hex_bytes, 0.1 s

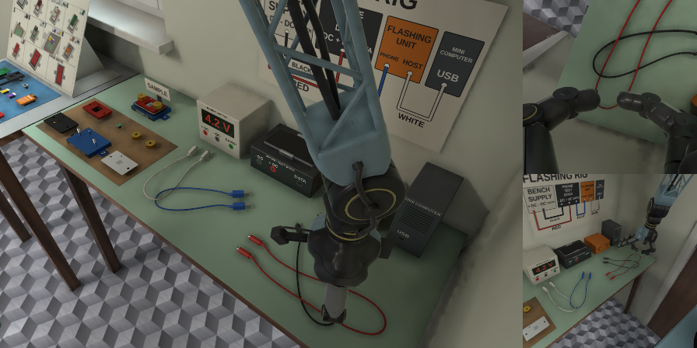R 137 566 321, 7 100 7, 20 -9 98, 18, tips 0 -23 158, 30 125 157, 0 18 160, -30 125 157. Camera 676, 2 69 72, 100 -3 0

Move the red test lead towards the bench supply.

7E77A78738007FB85DECC80082A7F58007E68268007CD7E68007E6826
